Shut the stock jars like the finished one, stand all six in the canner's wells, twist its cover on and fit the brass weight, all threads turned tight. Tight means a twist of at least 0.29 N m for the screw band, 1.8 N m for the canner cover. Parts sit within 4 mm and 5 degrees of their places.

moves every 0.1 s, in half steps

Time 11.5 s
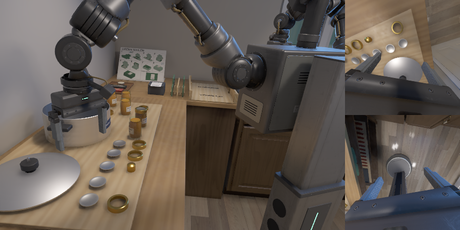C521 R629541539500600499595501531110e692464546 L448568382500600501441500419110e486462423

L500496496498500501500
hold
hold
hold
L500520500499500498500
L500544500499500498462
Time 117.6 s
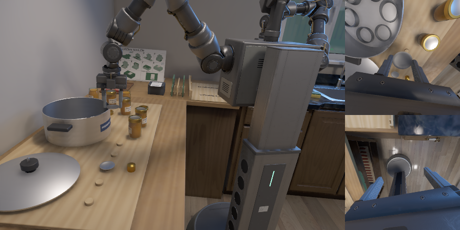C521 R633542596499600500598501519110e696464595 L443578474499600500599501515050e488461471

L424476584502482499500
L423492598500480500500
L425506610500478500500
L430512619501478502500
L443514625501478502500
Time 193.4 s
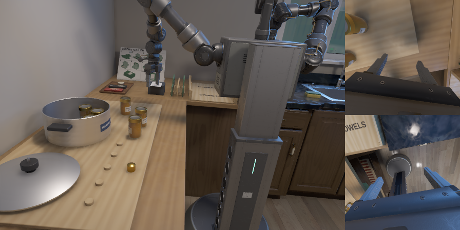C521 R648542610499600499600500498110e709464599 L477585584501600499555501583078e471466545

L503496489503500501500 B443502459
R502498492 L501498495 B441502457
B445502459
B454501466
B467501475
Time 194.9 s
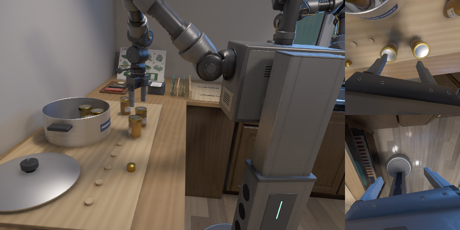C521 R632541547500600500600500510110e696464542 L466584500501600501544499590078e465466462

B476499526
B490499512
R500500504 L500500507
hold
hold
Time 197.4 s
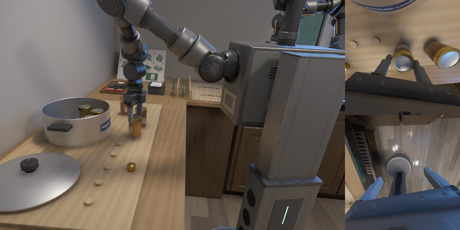C521 R629542544500600499599501515110e693464540 L465598488501600500540500592059e456478453

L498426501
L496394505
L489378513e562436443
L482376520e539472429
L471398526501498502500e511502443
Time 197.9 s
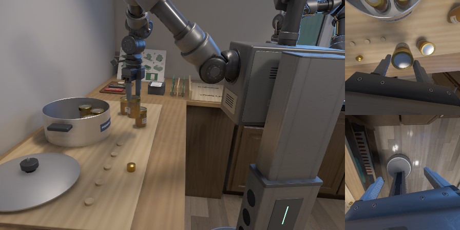C521 R630542543499600499599501515110e693464540 L462571491500600500540500592060e468464442

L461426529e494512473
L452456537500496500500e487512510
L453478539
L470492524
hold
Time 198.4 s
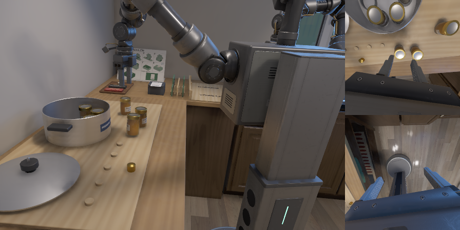C521 R629542544500600499599501515110e693464540 L453562499500600500538500592046e467466442

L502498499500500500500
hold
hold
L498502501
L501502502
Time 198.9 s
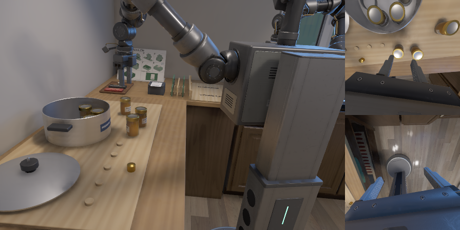C521 R629542544499600499599501515110e693464540 L453562499500600500538500592046e467466442

L505510497
L511522491500500500532
L519548484
L526568478
L530580476
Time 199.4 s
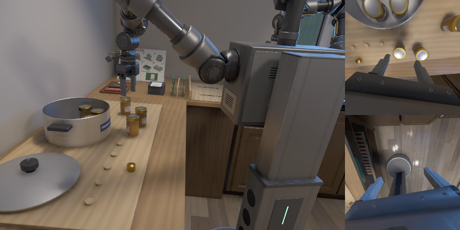C521 R629542543499600499599501515110e693464540 L457573495500600500538500592073e463471441

L530578476
L524558481
L516536488
L509516495
hold
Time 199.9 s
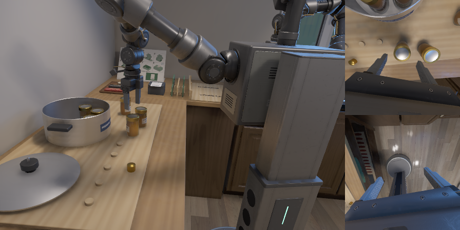C521 R629542543499600499599501515110e693464540 L461584492500600500538500592078e457479441

hold
hold
L499512498
L499526498
L501546497
L500556500
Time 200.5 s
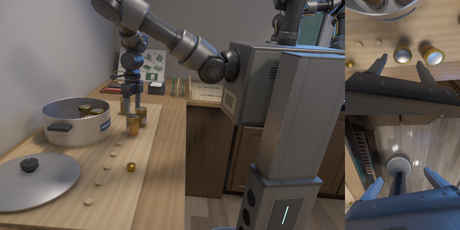C521 R629542543499600499599501515110e693464540 L462591491501600500538500592078e455482443

L500556500
L500546500
L502528499
L502514499500500500468
L500506500
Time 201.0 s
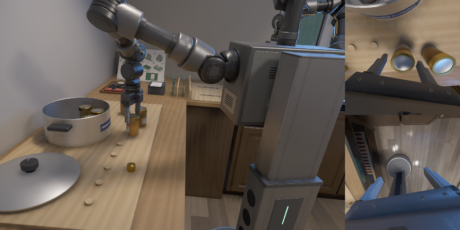C521 R629542543499600499599501515110e693464540 L462600491501600500538500592078e450491445

hold
L500500500
hold
hold
L500496500
L500482500
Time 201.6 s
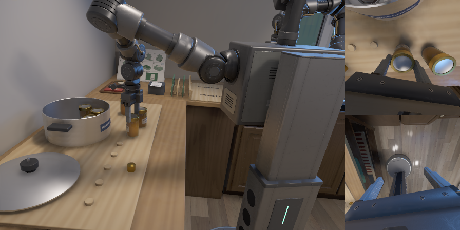C521 R629542543499600499599501515110e693464540 L461600491501600500538500592059e450491445

L500462500
L500428500
L500398500e552418474
L497376502e565408469
L491374505e567418468
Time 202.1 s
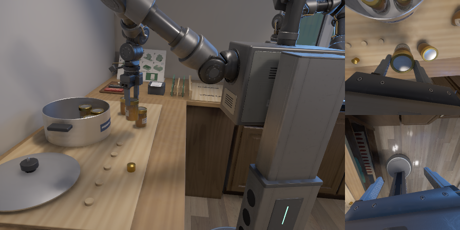C521 R629542543500600499599501515110e693464540 L461577492501600500538500592059e459476440

L483390507e558436476
L476418510500498500500e532468484
L463452512e502500492
L450478517500498500500e486512508
L424492524500496500500e482510529
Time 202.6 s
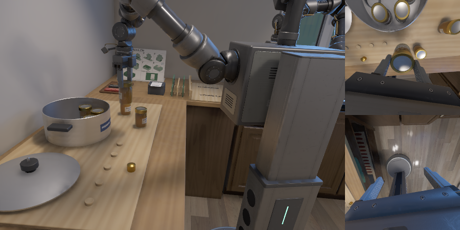C521 R629542543499600500599501515110e693464540 L453562494501600500537500593059e466469437

L399494529501494502500e480508546
L383496529501494502500e479510556
L372496526501494502500
L366494520501494502500
L365496514499494503500
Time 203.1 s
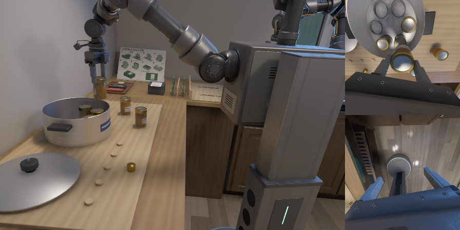C521 R629542543499600500599501515110e693464540 L420561501501600500532499595059e460472452

L366496508499494503500
L368498503499494503500
L373500497501494502500
L388504494499494503500
L417508493499496503500
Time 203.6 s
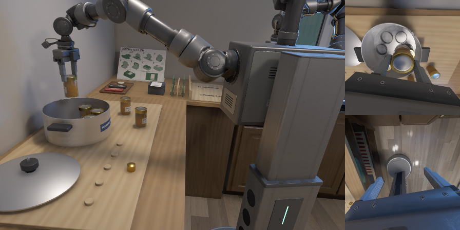C521 R629542544499600500599501515110e693464540 L389562501501600500526500596059e454484476

L448508493
L476504495
L494498497
hold
hold
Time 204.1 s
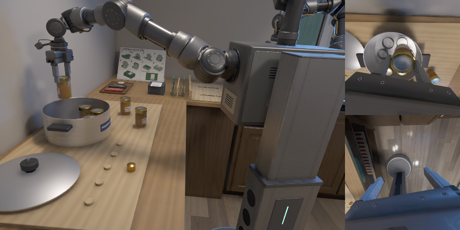C521 R629542543499600500599501515110e693464540 L384563501500600500526500597059e452491481

hold
L501514497
L501534497
L502562496
L501582497
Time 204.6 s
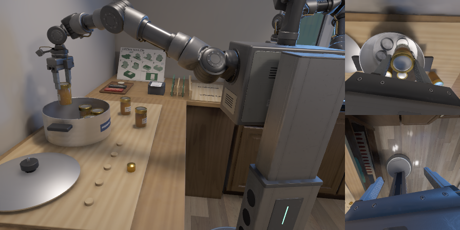C521 R629542543499600499599501515110e693464540 L384570500500600500526500597059e450493480

L502596499
L500596500
L500578500
L502558499
L503542501
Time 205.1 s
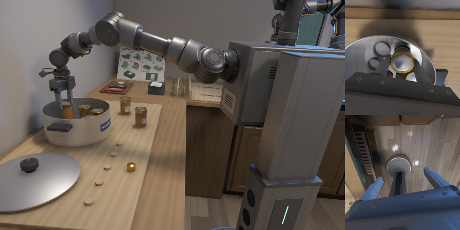C521 R629542544500600499599501515110e693464540 L384593500500600500526500597059e446504478

L503534501
L502524499
L502518499
hold
L502502499
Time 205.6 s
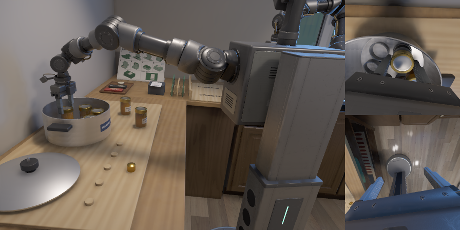C521 R629542543499600500599501515110e693464540 L384599500500600500526500597059e445508478

hold
hold
L500500500
L500500500500500500510
L500500500500500500509
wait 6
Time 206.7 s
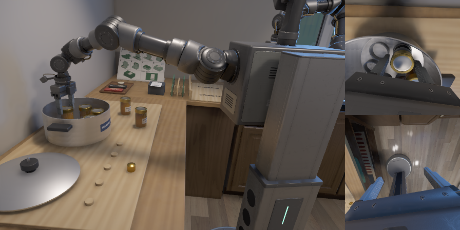C521 R629542543499600499599501515110e693464540 L384599500500600500526500597068e445508478

L502496499
L502482499
L501462502
L501438502
L504424502
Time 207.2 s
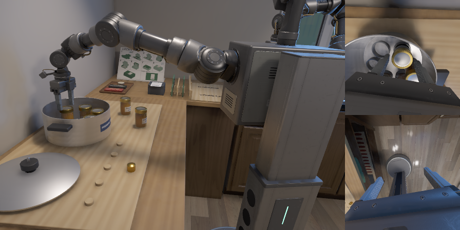C521 R629542543500600499599501515110e693464540 L384592500500600500526500597068e446504478

L518436515
L537458532500502500510
L563480556500504500500
L584492576499506498500
L598498589499506498500
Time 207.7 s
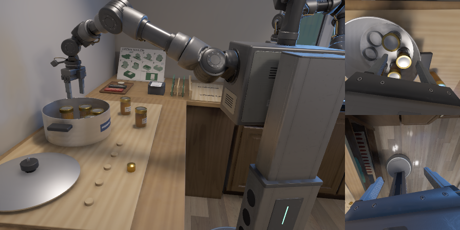C521 R629542543500600499599501515110e693464540 L393582509500600500528500596076e450492478

L603498593500506500500
L603498593500506500500
L603498593500506500500
L602500591502506499500
L602502591502508499500
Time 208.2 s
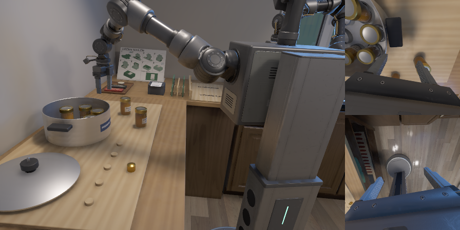C521 R629542543500600500599501515110e693464540 L422582535500600500534500594078e456485486

L597504587501508497500
L588506581499506498500
L564510558
L540514537502502499500
L516510516
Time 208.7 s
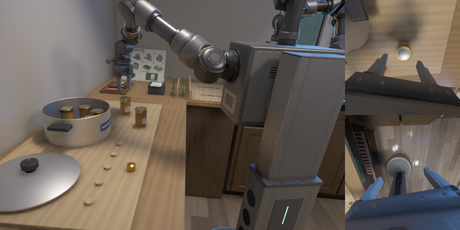C521 R629542544499600499599501515110e693464540 L441584553500600499538501593078e462485499

hold
hold
hold
L502510499
L501526497
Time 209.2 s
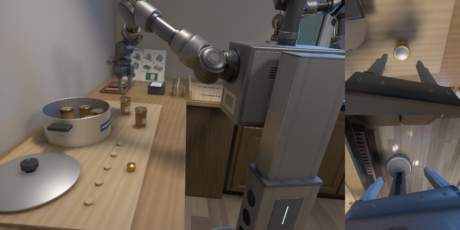C521 R629542543499600499599501515110e693464540 L442585553500600500538500592078e462485499

L500546496
L498556497
L499556498
L500546500
L502528499
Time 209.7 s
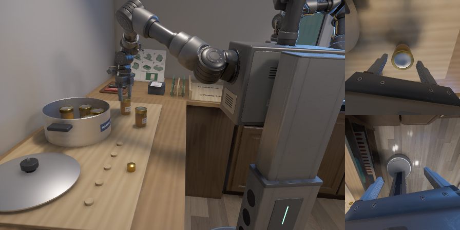C521 R629542543499600499599501515110e693464540 L442597553501600500538500592078e459492501

L502514499501500502468
L502506499
hold
hold
L500500500
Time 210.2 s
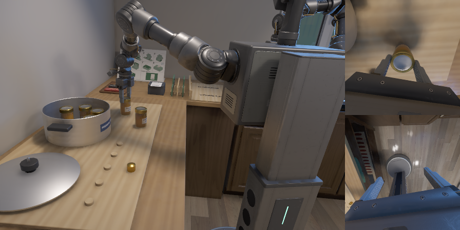C521 R629542543499600499599501515110e693464540 L442600552500600500538500592059e459494502

hold
L500498500
L500482500
L497458499
L491422496500498500500
L484394488500494500500
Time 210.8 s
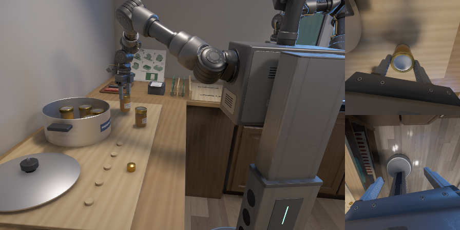C521 R629542544500600499599501515110e693464540 L441592552500600500537500593059e460489500

L470388480500490500500
L451396468500484500500
L430412455500478500500
L414424444500472500500
L403442429498468501500
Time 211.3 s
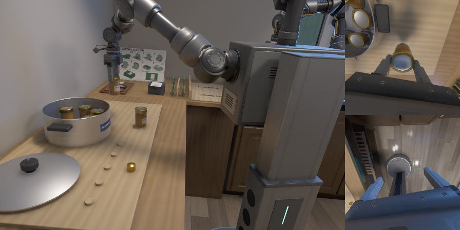C521 R629542544499600499599501515110e693464540 L427568543501600500522500598059e462479490

L400458415498464501500
L400472403498462501500
L404482394501462502500
L411490390501462502500
L418496383498462501500
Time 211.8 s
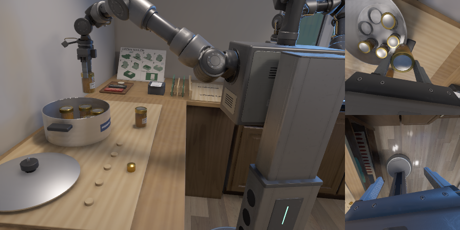C521 R629542543499600499599501515110e693464540 L402561518501600501489499599059e457482481

L426498376498460501500
L434498374498460501500
L444500375498462501500
L453502384498466501500
L469508411500476500500
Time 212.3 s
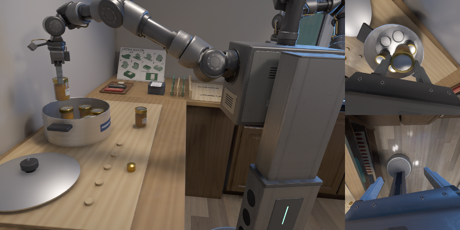C521 R629542543499600499599501515110e693464540 L386561487501600500457500590059e451489471

L483510443500484500500
L495506475
L500500493498498501500
hold
hold
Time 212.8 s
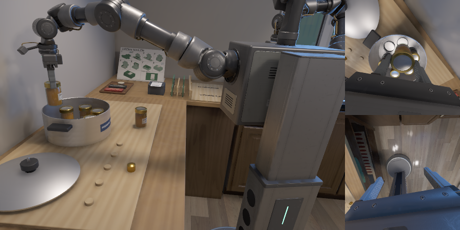C521 R629542544499600499599501515110e693464540 L383563480500600500450500587058e449491468

hold
hold
L503514501
L503534501
L502562499
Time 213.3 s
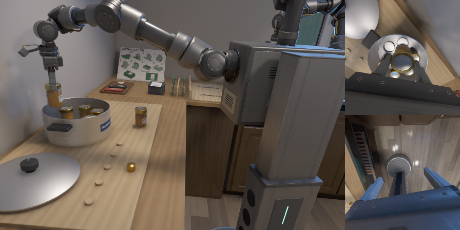C521 R629542543499600499599501515110e693464540 L383567480500600500451501587058e449492466

L500580500501500502500
L502594499
L503594501
L502578499
L503558501
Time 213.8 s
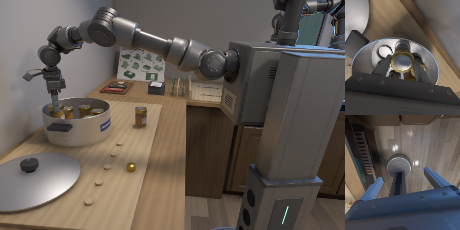C521 R629542543500600500599501515110e693464540 L383590479500600500451500587058e444504461

L503542501
L503534501
L502524499
L500516500
L500506500
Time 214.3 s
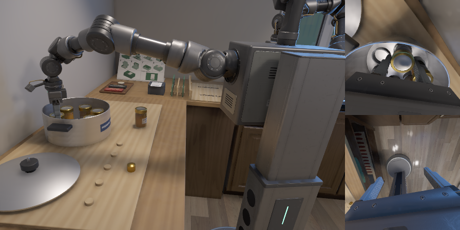C521 R629542543500600500599501515110e693464540 L383598480500600500451500587059e443509460

hold
hold
hold
L500498500
L502498499500500500510
hold
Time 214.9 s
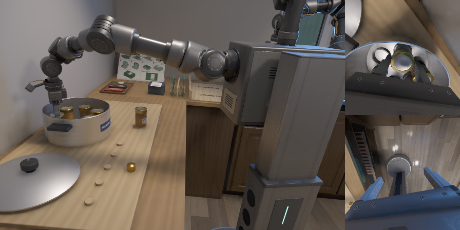C521 R629542543500600499599501515110e693464540 L383598479500600500451500587058e443509460

hold
hold
hold
hold
L500496500
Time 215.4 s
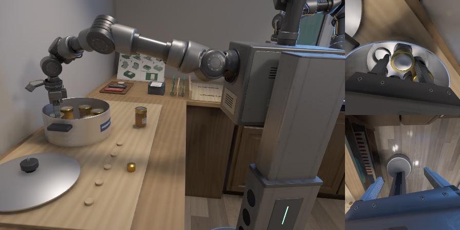C521 R629542543499600499599501515110e693464540 L384598479500600500451500587068e443509460

L500482500
L500464500
L500438500
L505424501500500500509
L522434510500508500500
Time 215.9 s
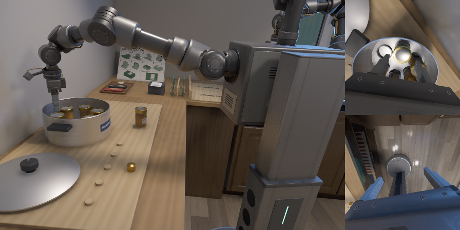C521 R629542543500600499599501515110e693464540 L384585480499600500451500587075e445502460

L546460520499518498500e512464470
L577482534499530498500e514466448
L605494545500542500500
L621498553500548500500
L629498555500550500500
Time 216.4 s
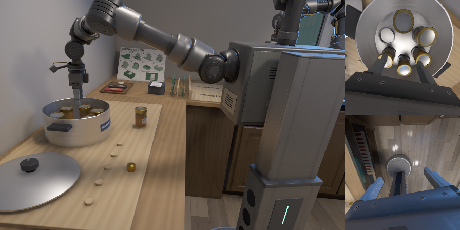C521 R629542543500600499599501515110e693464540 L407582490499600500482500598077e448493448

L629498555499550498500
L628500557501550497500
L625500557501550497500
L625500557501550497500
L627502556499550498500
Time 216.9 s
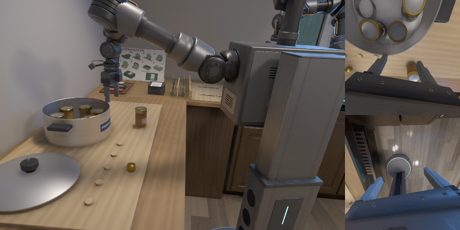C521 R629542543500600499599501515110e693464540 L437581503499600500522500598077e450489447

L627504556499550498500
L622506554501548497500
L610510550501544497500
L583514535501532497500
L552514523501520497500
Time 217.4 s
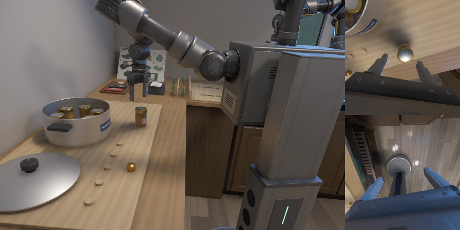C521 R629542544499600499599501515110e693464540 L466583515499600500559501581077e451486462

L525510511
hold
hold
hold
L501512502
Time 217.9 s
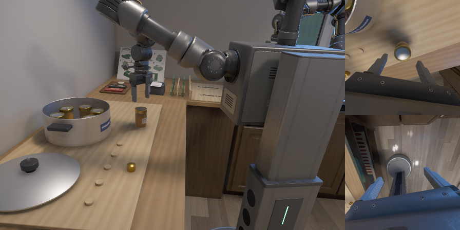C521 R629542543499600500599501515110e693464540 L468584516500600500560500580077e451486464

L501526502
L500546500
L500558500
L500556500
L500546500
